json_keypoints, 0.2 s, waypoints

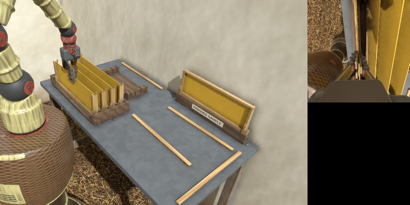R 431 -27 162, 0 0 -100, 80 -60 0, 2. Base. Camera -699 -638 895, 81 11 -58, 19 -98 8
{"arm": {"points": [431.5, -26.6, 281.7, 422.9, -20.4, 161.7, 440.1, -33.3, 161.8]}, "base": [0.0, 0.0, 0.000]}

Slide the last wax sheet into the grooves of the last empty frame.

{"arm": {"points": [431.6, -26.6, 281.7, 417.3, -16.1, 161.7, 445.7, -37.5, 161.8]}, "base": [-0.1, 0.0, 0.000]}
